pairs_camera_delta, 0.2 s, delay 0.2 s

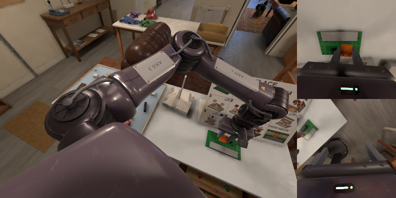R 515 235 165, 4 63 78, 51 66 -56, 110. L 355 182 575, 0 64 77, -87 -39 32, 30. Base. Head 54 50. Camera 631, 0 -64 -77

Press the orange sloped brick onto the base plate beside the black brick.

R: position x=+0 y=+0 z=+0 | L: position x=+24 y=+15 z=+6 rotation rx=-0.1 ry=-2.8 rz=-3.9 grip=-30 | base forward=+0 left=+0 turn_left=+0.0 | head pan=-0.1 tilt=+0.0
